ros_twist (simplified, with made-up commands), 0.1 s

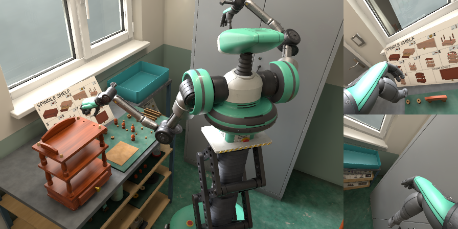R 556 -169 570, 0 0 -100, 100 0 0, 96, tips 15 -12 123, 21 106 124, 4 106 125, -13 107 122, -28 104 102. L 357 654 225, 24 9 -97, -46 -86 -20, 27, tips 15 -26 124, 24 -68 125, 6 -68 125, -10 -40 66, -22 -39 59. Base. Camera -981 619 1112, 79 -24 -57, -27 -96 3

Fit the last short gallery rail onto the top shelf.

right_twist: {linear: {x: 0.000, y: 0.000, z: 0.000}, angular: {x: 0.00, y: 0.00, z: 0.00}}
right_gripper: {position: 0.096}
right_thumb: {thumb_x: 0.000, thumb_y: 0.000, thumb_z: 0.000}
right_index: {index_x: 0.000, index_y: 0.000, index_z: 0.000}
right_middle: {middle_x: 0.000, middle_y: 0.000, middle_z: 0.000}
right_ring: {ring_x: 0.000, ring_y: 0.000, ring_z: 0.000}
right_little: {little_x: 0.000, little_y: 0.000, little_z: 0.000}
left_twist: {linear: {x: 0.101, y: -0.073, z: -0.178}, angular: {x: 0.15, y: 0.31, z: -0.56}}
left_gripper: {position: 0.027}
left_thumb: {thumb_x: 0.000, thumb_y: 0.000, thumb_z: 0.000}
left_index: {index_x: 0.000, index_y: 0.000, index_z: 0.000}
left_middle: {middle_x: 0.000, middle_y: 0.000, middle_z: 0.000}
left_ring: {ring_x: 0.000, ring_y: 0.000, ring_z: 0.000}
left_little: {little_x: 0.000, little_y: 0.000, little_z: 0.000}
cmd_vel: {linear: {x: 0.000, y: 0.000}, angular: {z: 0.00}}
